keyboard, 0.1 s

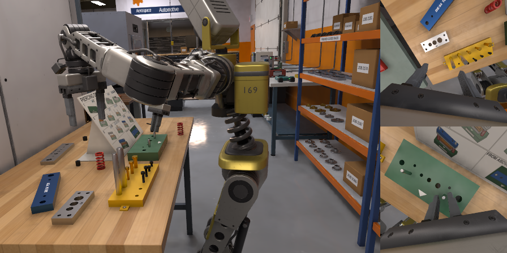R -178 342 1289, -26 94 -22, -66 0 75, 20. L -281 164 759, 0 100 0, 64 0 76, 74. Base. Camera 1283, -1 25 97, 100 4 0

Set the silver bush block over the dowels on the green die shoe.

R> d4 r14 w8 e1 l1 L> a6 f14 s2 e4
